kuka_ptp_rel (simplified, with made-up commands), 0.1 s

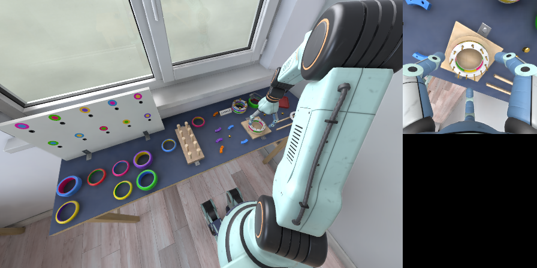R joints 39 23 105 10 45 47, 355 -298 73, 0 0 -100, -4 -100 0, 102, tips 0 -59 147, 51 29 147, -51 29 147. Torso joints 183. Base. Camera 43 182 640, 51 -22 -83, -39 -92 0

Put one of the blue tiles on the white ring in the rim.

PTP_REL {A1 -0.18, A2 -0.67, A3 0.84, A4 0.00, A5 -0.16, A6 -1.43}
GRIP(80.6)
SET_thumb({thumb_x 0.0, thumb_y 4.5, thumb_z 0.0})
SET_index({index_x -3.7, index_y -2.1, index_z 0.0})
SET_middle({middle_x 3.5, middle_y -2.0, middle_z 0.0})
